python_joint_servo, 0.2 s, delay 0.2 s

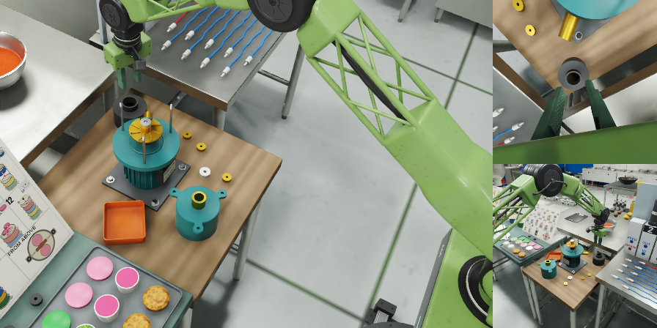R joints 7 58 70 0 52 12, 1053 -123 168, 0 0 -100, 33 94 0, 36. Torso joints 681. Base. Camera 417 723 1190, 19 -59 -78, -88 -45 12
arm.servo_j([0.124, 1.005, 1.220, 0.003, 0.916, 0.210])
arm.gripper.move(0.036)
torso.move(0.681)
base.move(0.000, 0.000, 0.000)

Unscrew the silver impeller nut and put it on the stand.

arm.servo_j([0.082, 0.872, 1.370, 0.004, 0.901, 0.523])
